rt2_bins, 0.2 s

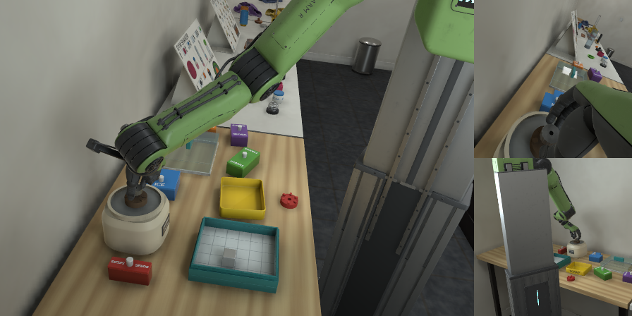R 320 -503 143, 7 -23 -97, -92 -39 3, 31, tips 15 24 124, 24 70 125, 7 69 126, -10 40 66. Base. Camera 806 9 683, -74 -41 -54, -53 84 10

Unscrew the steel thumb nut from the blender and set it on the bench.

0 128 129 128 113 121 84 191 128 130 128 128 125 128 128 127 128 128 128 128 128 128 128
